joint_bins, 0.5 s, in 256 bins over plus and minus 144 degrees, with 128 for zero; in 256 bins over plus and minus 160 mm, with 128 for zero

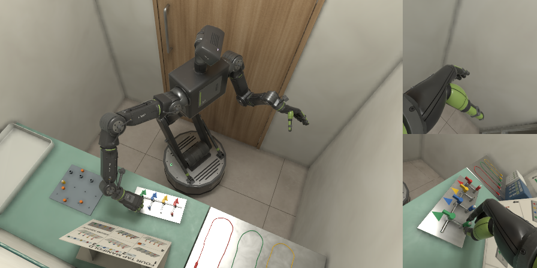R joints 10 114 -70 81 10 50 64, 243 -623 63, 1 0 -100, 86 51 1, 3, tips 15 33 125, 15 59 126, 7 43 74, -10 41 66, -21 39 59. L joints 15 13 -3 130 -13 -87 98, 522 278 183, 82 -30 -49, -29 -95 9, 96, tips 15 12 123, 21 -106 124, 4 -106 125, -13 -107 122, -28 -104 102. Torso joints 470. Base. Camera 757 -723 1542, -35 36 -86, 68 73 3

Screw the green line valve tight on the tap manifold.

130 131 124 135 135 117 132 0 130 139 123 130 115 122 128 128 125 128 128 125 128 129 125 128 128 128 128 128 128 128 255 128 128 128 128 128 128 128 128 128 128 128 128 128 128 128 128 128 128 128
